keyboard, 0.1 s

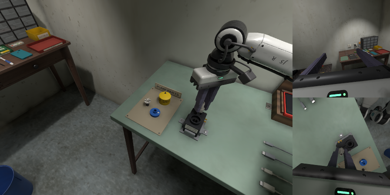R 204 400 351, 0 100 0, -96 0 -28, 22. L -660 21 -70, -79 7 61, 61 0 79, 128. Base. Head -12 45. Camera 489, 0 71 71, 100 0 0

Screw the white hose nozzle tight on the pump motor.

R> e11 x22
